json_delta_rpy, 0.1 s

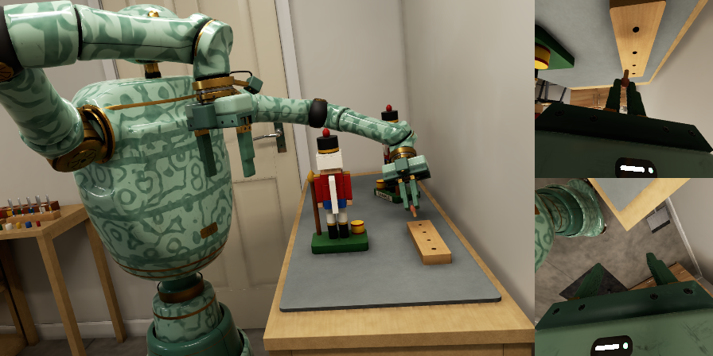R 391 -160 1122, 0 -1 -100, 100 -2 0, 76. L 559 304 905, 27 -65 -71, 96 18 21, 12. Base. Camera 838 -671 1255, -57 79 -23, 82 55 -15

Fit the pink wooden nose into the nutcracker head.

{"left": {"position": {"x": -9.7, "y": -0.2, "z": 7.1}, "rotation": {"roll": 1.9, "pitch": -4.3, "yaw": -5.9}, "grip": 0.00}}
